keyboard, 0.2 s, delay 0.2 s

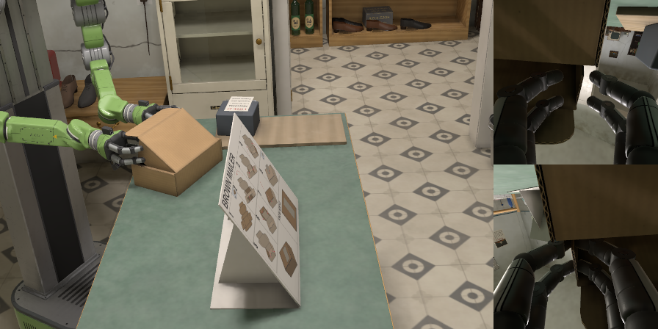R -345 841 1612, 83 -1 -56, 56 -7 83, 0, tips 19 -8 146, 18 4 145, -18 7 147, -18 -6 146. L -265 842 1799, 89 1 -46, 46 7 88, 30, tips 18 23 146, 18 -23 146, -18 -23 146, -18 23 146. Base. Camera 949, -3 49 87, 100 6 0

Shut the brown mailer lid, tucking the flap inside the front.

R> w1 L> a29 r9 w7 k7 q6 j11 x1
